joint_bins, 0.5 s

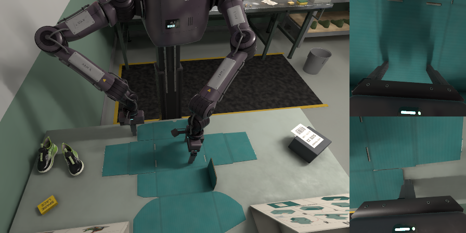R joints 57 72 -103 118 -45 -36 133, 324 -293 14, 17 -4 -98, -17 -99 1, 0. L joints 74 -5 -113 52 -57 6 51, 497 -70 16, -3 -14 -99, -98 18 0, 104. Torso joints 872. Base. Camera 974 -270 839, -63 18 -75, 28 96 -1

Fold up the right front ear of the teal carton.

142 132 125 139 114 129 140 0 128 128 128 129 128 128 128 242 129 128 128 128
